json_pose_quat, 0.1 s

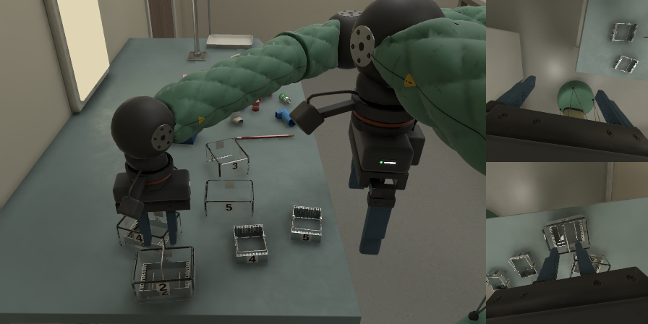R 937 191 120, 0 0 -100, 98 20 0, 31. L 640 277 280, 0 0 -100, 0 -100 0, 110. Camera 744 686 615, 9 -82 -56, -99 -11 0
{"right": {"position": [0.937, 0.191, 0.120], "rotation": [0.000, 0.632, 0.775, 0.000], "gripper": 0.031}, "left": {"position": [0.640, 0.277, 0.280], "rotation": [0.000, 1.000, 0.001, -0.001], "gripper": 0.110}}

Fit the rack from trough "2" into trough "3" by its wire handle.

{"right": {"position": [0.938, 0.191, 0.115]}}
